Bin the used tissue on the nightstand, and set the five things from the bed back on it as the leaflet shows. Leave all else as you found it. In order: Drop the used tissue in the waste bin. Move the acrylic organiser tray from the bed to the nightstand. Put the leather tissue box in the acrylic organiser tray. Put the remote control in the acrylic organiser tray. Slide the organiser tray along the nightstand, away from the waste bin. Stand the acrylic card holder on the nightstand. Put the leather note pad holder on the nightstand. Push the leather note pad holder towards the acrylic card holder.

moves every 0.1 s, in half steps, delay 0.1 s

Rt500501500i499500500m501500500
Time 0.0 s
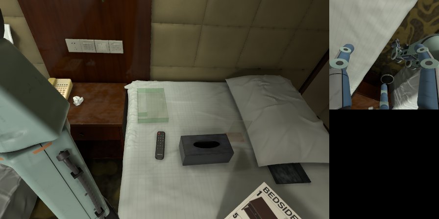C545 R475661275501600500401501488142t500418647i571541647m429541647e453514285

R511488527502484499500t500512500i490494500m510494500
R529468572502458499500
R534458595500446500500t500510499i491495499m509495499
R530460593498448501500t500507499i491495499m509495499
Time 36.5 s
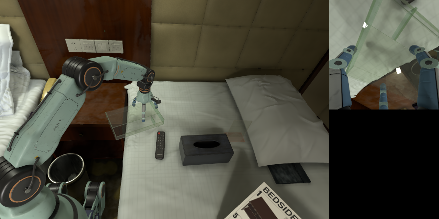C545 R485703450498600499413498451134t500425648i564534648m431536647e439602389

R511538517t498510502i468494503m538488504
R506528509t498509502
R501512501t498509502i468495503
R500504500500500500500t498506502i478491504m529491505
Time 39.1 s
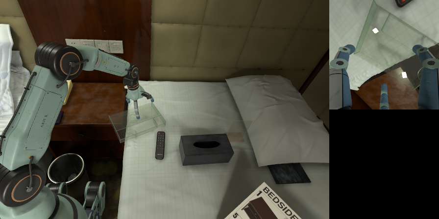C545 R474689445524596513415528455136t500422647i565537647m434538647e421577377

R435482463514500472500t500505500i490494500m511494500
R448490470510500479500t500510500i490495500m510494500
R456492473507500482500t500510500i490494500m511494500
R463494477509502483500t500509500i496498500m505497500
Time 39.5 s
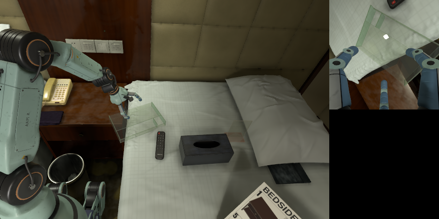C545 R462686438541589522422546458109t500432647i551530647m448530646e410568369

R468496481510502485500t500508500i496498500m505497500
R469498483507500484500t500509500
R468498481509500483500t500509500i497498500
R466502480511500480500t500504500i491494500m510494500
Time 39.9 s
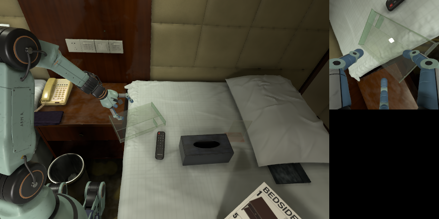C545 R453685433553580528430560462094t500444647i547527647m453527646e405565366

R463504480511500477500i499499500m501500500
R455512477514500475500i498499500m501499500
R446526471517500469500t500502500i503502500m496503500
R438542468521500462500
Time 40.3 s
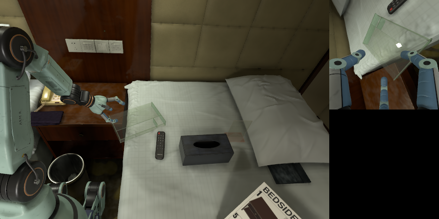C545 R445688428566566535442575468090t500444647i544525647m456526647e399567369

R437556470526500458500
R446566474526500455500
R462570481526500455500m499500500
R482572490524500456500
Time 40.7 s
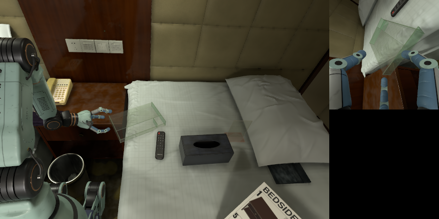C545 R434700423583534544470594484091t500446647i546526647m454527647e385592392

R496572496521500459500
R504572501520500463500
R506566503517500469500
R504540501510500482500
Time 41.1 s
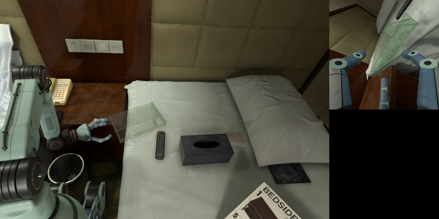C545 R434715423588502547498600499092t500446647i546526647m453527647e379627406

hold
hold
R500500500
R504500501
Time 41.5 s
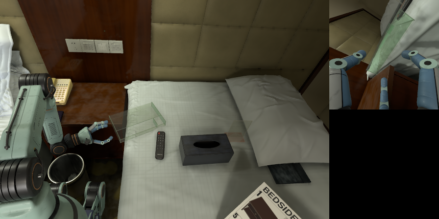C545 R434716423588499547500600501092t500446647i546526647m453527647e379630407

R520500509499498501500
R537500517
R545500520
R542500520
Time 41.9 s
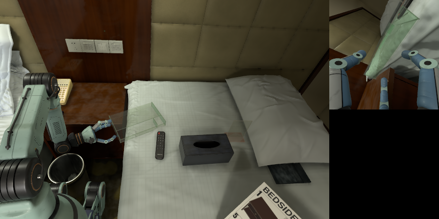C545 R441716426588500548500600500092t500446647i546526647m453527647e386630408

R535500516
R527500513
R516500507
hold
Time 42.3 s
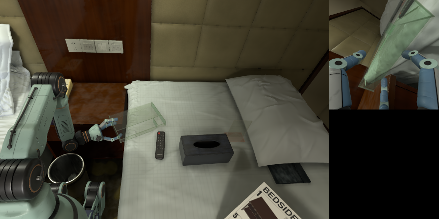C545 R447716428588500548500600500092t500446647i546526647m453527647e392629408

hold
Rt500505500i496498500m504498500
hold
Ri496498500m504498500
Rt500504500i496498500m504497500
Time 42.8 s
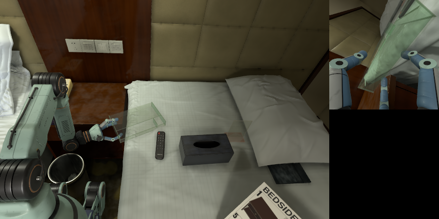C545 R447716428588500548500600500084t500450647i543525647m457525647e392629408

Rt500500499i499499500m501499500
Rt500509498i489494498m511494498
Rt500503500i498499500m502499500
Rt500509499i489494498m511494498
Rt500500501i500500501m500500501
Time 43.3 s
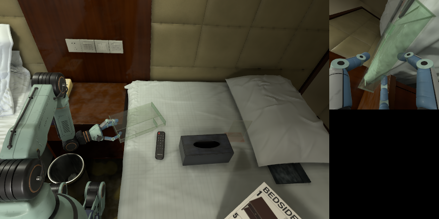C545 R447716428588500548500600500070t500456646i536521646m463521646e391629408

R500498500i502501501m499501501
Rt500505501i497498501m503498501
R500498500t500512500i493496500m509495500
Rt500509500i494496500m506496500
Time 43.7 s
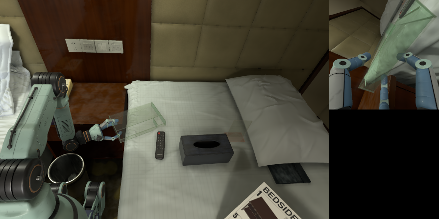C545 R447716428588500548500600500062t500461647i534520647m466520647e391629408

Rt500508498i489493497m511494497
Rt500518493i476485489m523486490
Rt500529487i465479479m534479480
Rt500529486i472480482m527480483
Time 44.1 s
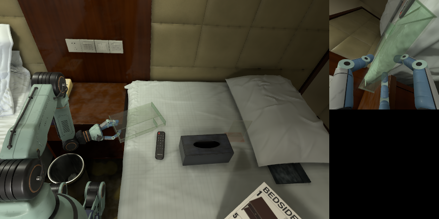C545 R447716428588500548500600500042t500466646i521516644m480517644e392629408

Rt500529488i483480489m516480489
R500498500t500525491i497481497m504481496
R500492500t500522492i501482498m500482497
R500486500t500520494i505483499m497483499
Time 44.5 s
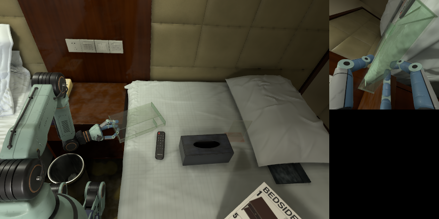C545 R447716428588500548500600500033t500466646i512516642m487516642e392628408

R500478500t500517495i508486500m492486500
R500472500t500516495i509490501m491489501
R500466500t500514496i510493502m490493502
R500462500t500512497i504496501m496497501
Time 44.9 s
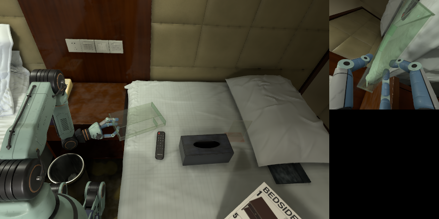C545 R447711428588501548499600499036t500464647i515514643m485514643e392622407

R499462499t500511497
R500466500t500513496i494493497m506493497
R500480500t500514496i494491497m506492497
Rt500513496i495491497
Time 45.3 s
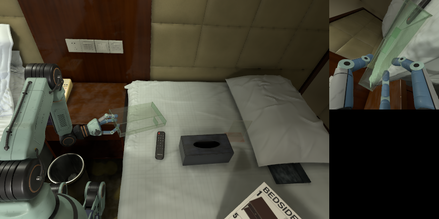C545 R447703428588501548499600500040t500465647i517517644m482517644e392615405

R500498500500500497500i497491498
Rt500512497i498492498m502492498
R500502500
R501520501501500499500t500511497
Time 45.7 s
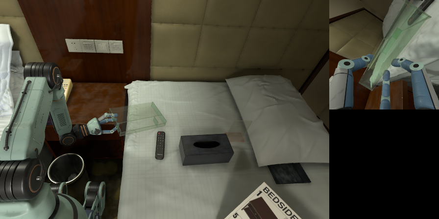C545 R447703428588500548500600499040t500465647i517517644m482517644e392616405

R500538503i499492499m501493499
R500544500501500499500
R500542500
R500536500
